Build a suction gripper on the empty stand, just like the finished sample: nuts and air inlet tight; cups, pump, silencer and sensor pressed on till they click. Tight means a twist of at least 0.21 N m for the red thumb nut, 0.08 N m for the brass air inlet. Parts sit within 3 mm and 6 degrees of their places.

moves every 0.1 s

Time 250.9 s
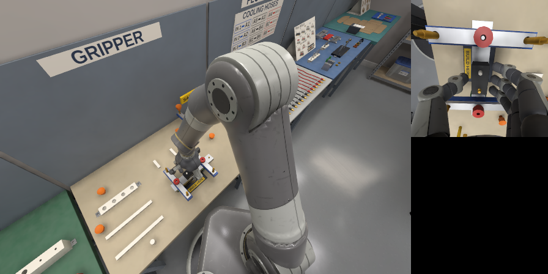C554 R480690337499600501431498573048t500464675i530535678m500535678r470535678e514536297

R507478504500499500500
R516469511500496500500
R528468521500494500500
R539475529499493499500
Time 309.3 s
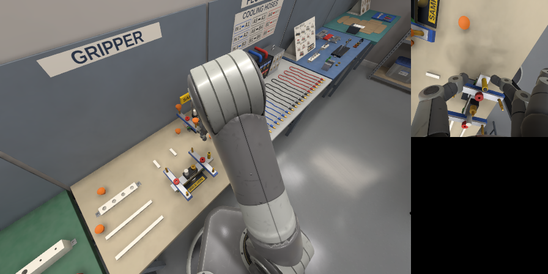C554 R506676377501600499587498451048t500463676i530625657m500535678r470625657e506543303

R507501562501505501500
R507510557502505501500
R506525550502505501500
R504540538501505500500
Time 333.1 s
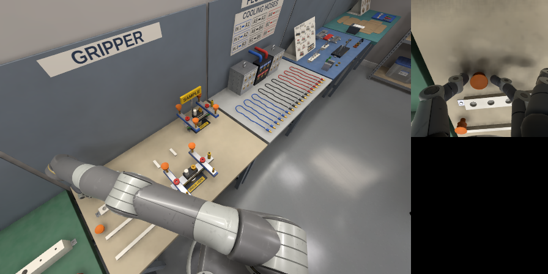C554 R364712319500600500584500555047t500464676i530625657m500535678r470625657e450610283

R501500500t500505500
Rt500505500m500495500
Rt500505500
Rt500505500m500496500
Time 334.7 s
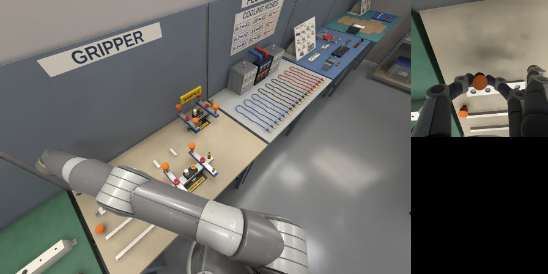C554 R366697319500600500584500555021t500477675i530606671m500522677r470607670e452598282

R524452498i500499500r500492505
R533455497500500499500i500498501r500493504
R540461496
R547466495500500498500i500495503
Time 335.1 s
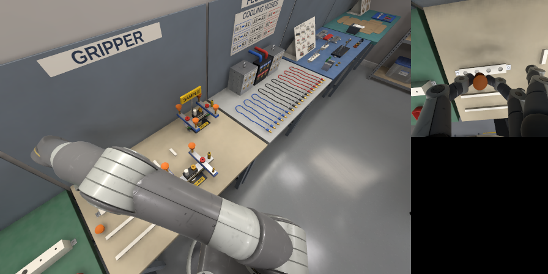C554 R381679317500600500584500555021t500477675i530605672m500521677r470599675e461572278

R552471495
R554476495500500498500t500510497m500486495r500498500
R556481495
R557485494500500498500r500498501
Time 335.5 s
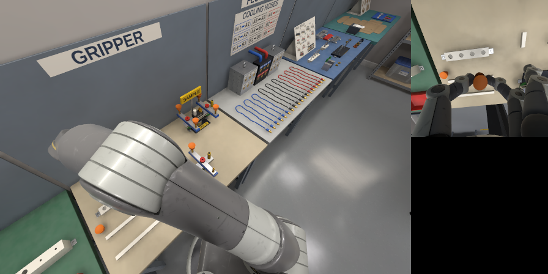C554 R405669315500600501584499555020t500478675i530601674m500521677r470597675e476550273

R558488494501500498500i500499500r500498501
R559490495
R559492495500500498500
R559494495i500497501
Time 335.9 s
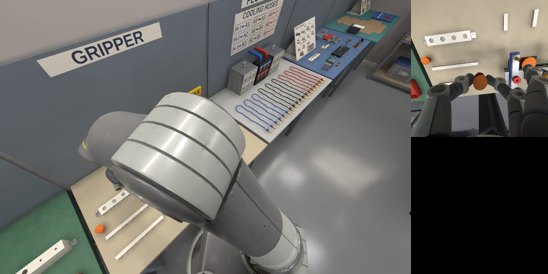C554 R430665312501600502584498555020t500478675i530600674m500521677r470595676e493536269

R559496494500500498500
R559497494i500496502
R559498495500500498500
R559500496
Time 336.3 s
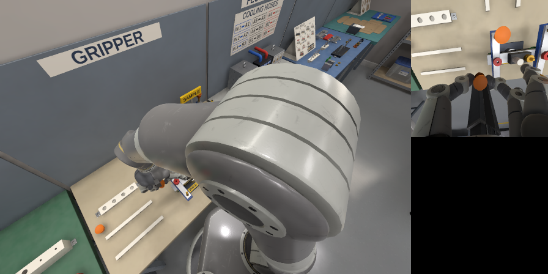C554 R456664310502600502583497555020t500478675i530596676m500521677r470595676e511528266

R557503495500500498500
R553509495
R542515496
R524518498
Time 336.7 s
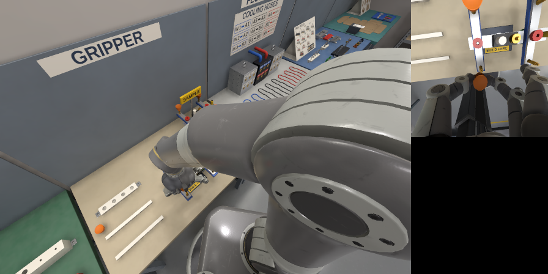C554 R476668308503600502583497555020t500478675i530596676m500521677r470595676e523524264

R509517500
R502512500
R501507500
hold
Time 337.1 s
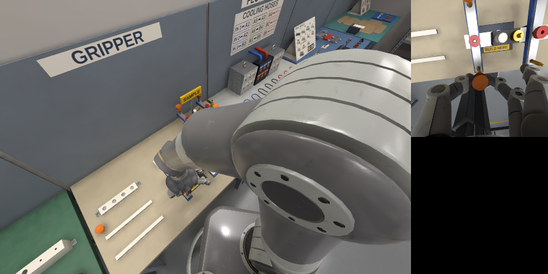C554 R478673308503600502583496555021t500477675i530596676m500522677r470595676e519525266

hold
hold
R499501500
R499502500
R499505500
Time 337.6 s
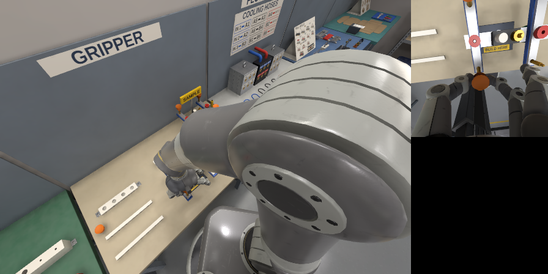C554 R478674308504600502583496555024t500477676i530596676m500524677r470595676e519525266

R500508500
R500509500
R500508499
R500505500
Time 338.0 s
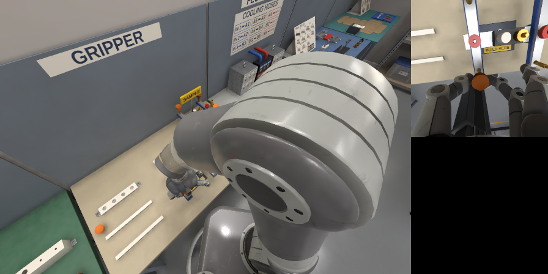C554 R477677308504600502583496555026t500476676i530596676m500525678r470595676e515526268

hold
hold
R500502500t500514495i500500499m500476492r500501499
R500504500t500523490i500502499m500464484r500503499
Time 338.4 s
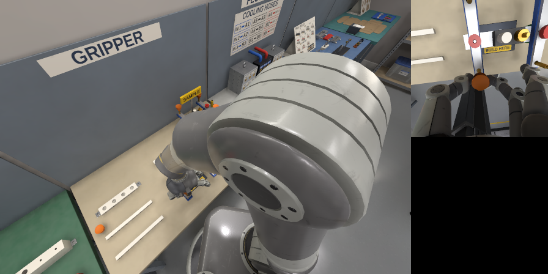C554 R477678308504600502583496555026t500476676i530595676m500525678r470595676e515527268

R500505500t500527487i500501499m500458479r500502499
R500507500m500458479r500499500
R500507500i500499501
R500507500t500526488i500499501
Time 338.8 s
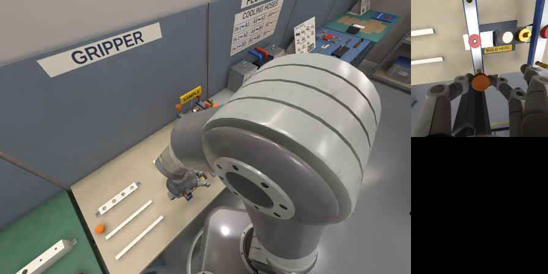C554 R477679308504600502583496555024t500477675i530596675m500525677r470595676e514527269

R500507500
R500507500500500500500
hold
hold
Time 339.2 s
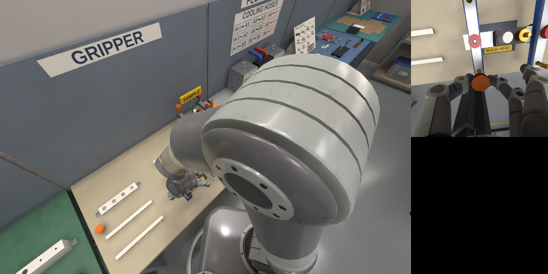C554 R477679308504600503583495555024t500477675i530596676m500525677r470595676e513527269

R500503501
R500500501
R500498500
R500497500
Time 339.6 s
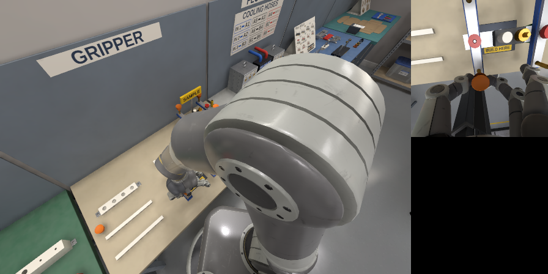C554 R478678308504600503583495555024t500477675i530596676m500524677r470595676e514527268

hold
hold
Rt500514495m500478492
Rt500501500m500499500
Rt500499500m500501500
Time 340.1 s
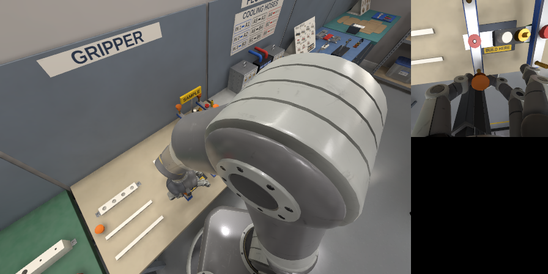C554 R478678308504600503583495555026t500475676i530596676m500525677r470595676e514527268

Rt500498500m500502500
Rt500497499m500503499
Rt500491500i500508496m500507500r500508496
Rt500489500i500517490m500509500r500516492
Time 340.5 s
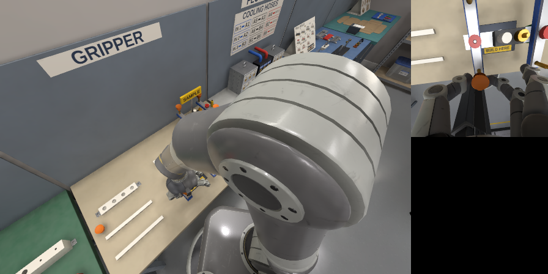C554 R477678308504600503583496555035t500471675i530597676m500529677r470596675e515527268

Rt500492500i500517490m500506501r500521488
Ri500516489r500519488
Rt500498500i500514490r500514490
R500495500i500511492r500508493
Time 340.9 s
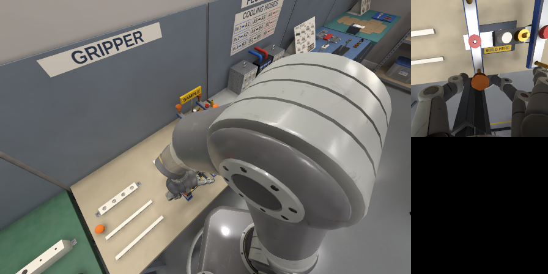C554 R477678308504600502583496555049t500463675i530618663m500535678r470621661e515527268

R500487500
R491480497500501500500i500502498r500503497
R474478491500503500500i500502498
R458482486500504500500
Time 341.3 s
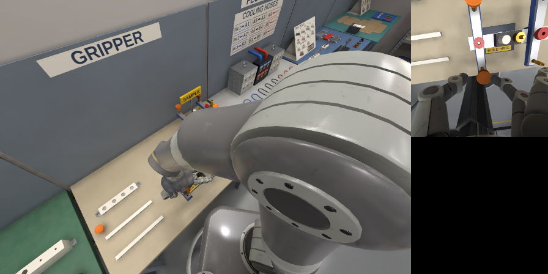C554 R472670306503600503585496553049t500463676i530622659m500535678r470621661e519525265

R448490483499504500500
R444497481499504500500r500505496
R442500481500505501500e466512495
R442502481500505501500i500503497r500503497e464514494
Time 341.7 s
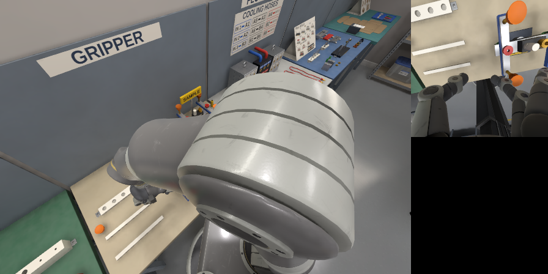C554 R448667298504600502588496547049t500463676i530622659m500535678r470624658e507528263

R442503480499505502500e464516495
R443505481499506502500
R443507482500506502500
R443509481500505502500
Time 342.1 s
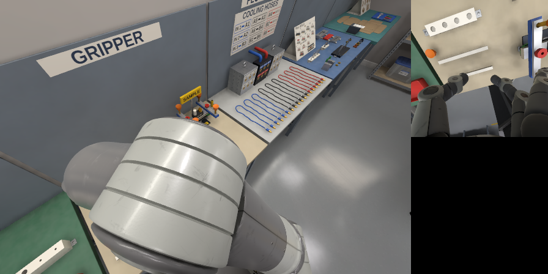C554 R426669291503600501592497540049t500463676i530622659m500535678r470625657e491537260

R444512481499505502500
R445515482499506502500
R446519483500506502500
R448525483500505502500
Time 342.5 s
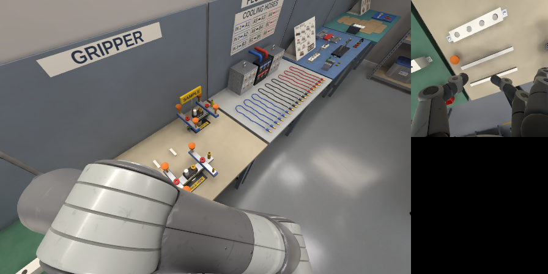C554 R398676282502600500595498531049t500463676i530622659m500535678r470625657e474550258

R452533485500504502500
R460540488500504502500
R471545491500504502500
R483542495500503502500i500504496
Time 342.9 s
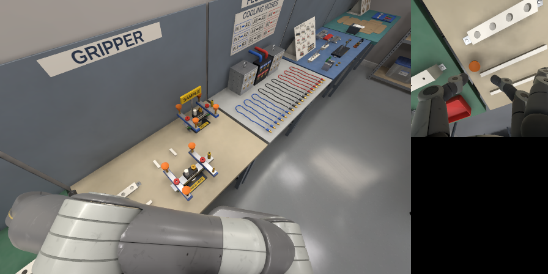C554 R381692276502600500597498524049t500463676i530622659m500535678r470625657e459568256

R493533499
R498520501500501502500
R500508502
hold
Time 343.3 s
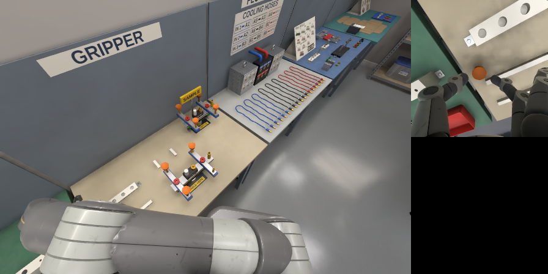C554 R378702275501600500597499523049t500463676i530622659m500535678r470625657e456575256

hold
hold
hold
R501507500
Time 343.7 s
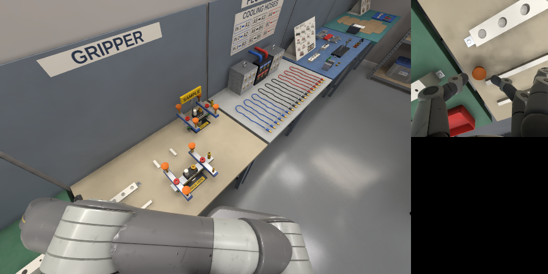C554 R378703275500600500597500523049t500463676i530622659m500535678r470625657e456575256

R501514500
R500517500
R500516500
R501513500
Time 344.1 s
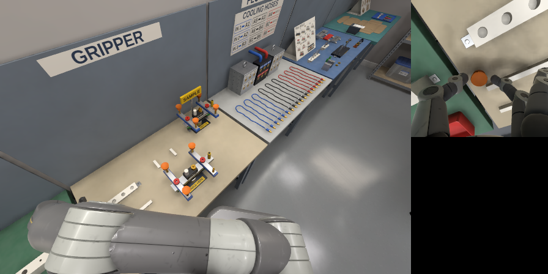C554 R378709275500600500597499523049t500463676i530622659m500535678r470625657e454579256

R501510500
hold
R500501500
hold
hold
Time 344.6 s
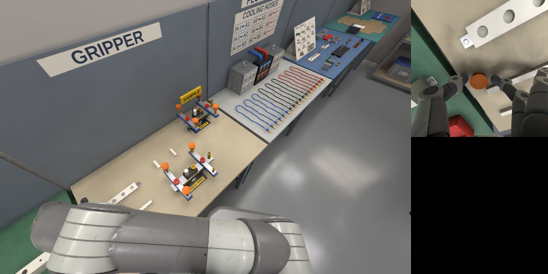C554 R378712275500600500597500523049t500463676i530622659m500535678r470625657e453581256

Rt500504500i500503498m500495500
hold
Rt500504500m500495500
Rt500504500m500495500
